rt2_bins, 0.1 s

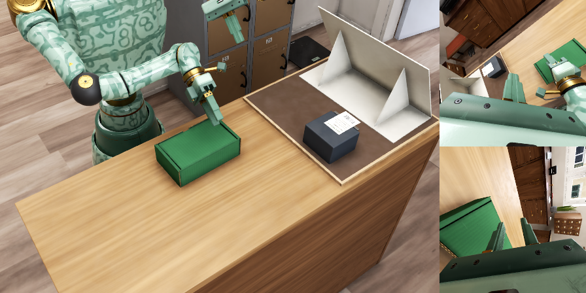R 576 65 146, 86 -5 -50, 50 -4 86, 33. L 522 177 343, 67 3 -74, -54 -67 -51, 0. Base. Camera 1380 -480 1052, -57 39 -72, 57 82 0

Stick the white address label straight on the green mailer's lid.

0 128 128 128 128 128 128 177 128 128 128 128 128 128 254 128 130 128
